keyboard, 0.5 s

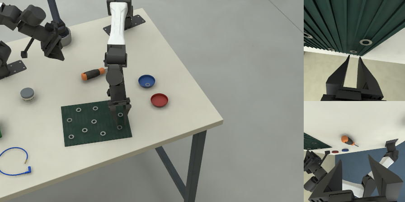R -338 1277 1427, 78 61 13, -22 8 97, 75. L -88 1368 1144, 14 70 -70, 98 0 19, 26. Camera 1398, 2 74 68, 100 -2 0

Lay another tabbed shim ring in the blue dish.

L> a5 f14 s1
